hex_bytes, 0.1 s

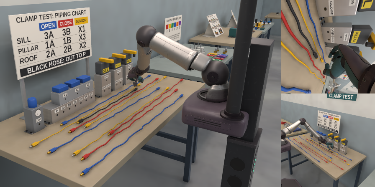R -9 606 1758, 35 67 65, -88 0 48, 12, tips 17 28 107, 18 66 108, 6 44 74, -10 40 66, -21 39 60. Base. Camera 671, 1 37 93, 100 -2 0

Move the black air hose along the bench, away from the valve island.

82381581F800800800DFC800800800800800800800800800800800800800800800800800800
